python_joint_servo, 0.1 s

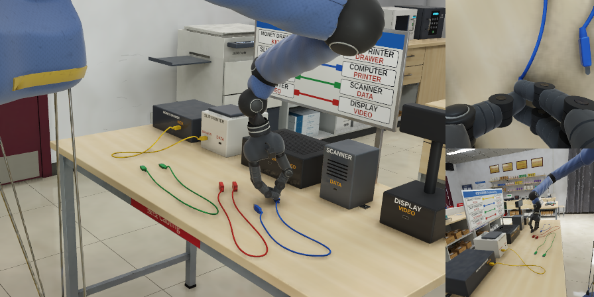R joints 65 53 -99 111 -69 -41 4, 638 -349 833, 23 -18 -96, -75 60 -29, 0, tips 0 -5 174, 15 2 176, -15 2 176. Torso joints 890. Base. Camera -562 -1204 1426, 72 63 -31, 67 -74 4
arm.servo_j([1.141, 0.918, -1.721, 1.935, -1.208, -0.711, 0.069])
arm.gripper.move(0.000)
arm.move_thumb(0.000, -0.005, 0.174)
arm.move_index(0.015, 0.002, 0.176)
arm.move_middle(-0.015, 0.002, 0.176)
torso.move(0.890)
base.move(0.000, 0.000, 0.000)

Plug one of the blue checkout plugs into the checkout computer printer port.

arm.servo_j([1.149, 0.928, -1.725, 1.902, -1.171, -0.638, 0.015])
arm.move_thumb(0.000, 0.011, 0.165)
arm.move_index(0.015, -0.012, 0.169)
arm.move_middle(-0.015, -0.012, 0.169)
